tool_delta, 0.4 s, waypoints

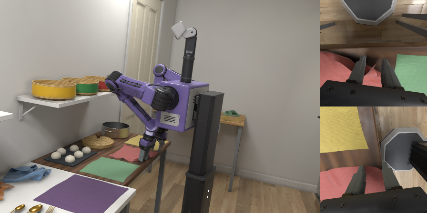R 46 632 1879, -11 99 4, 95 11 -30, 38. L -30 630 1680, -14 99 5, -50 -3 -87, 36. Base. Camera 1457, 2 18 98, 99 -11 0

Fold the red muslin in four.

R499507472489500500504 L493501475505513531507
